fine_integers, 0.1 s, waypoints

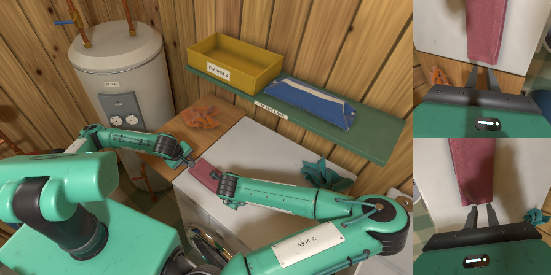R 451 -227 62, 41 -12 -90, 90 -12 42, 22. L 513 33 71, 43 -13 -89, -80 41 -44, 22. Base. Camera 11 -306 899, 59 29 -75, 41 -91 -3
45119,-22687,6228,20850,17917,3323,2209,51256,3317,7112,-14845,23709,-4994,2214,0,0,0

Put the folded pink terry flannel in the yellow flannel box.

44923,-23326,7489,19881,20539,2205,2209,51794,3682,8289,-13095,25657,-3525,2214,12,8,4
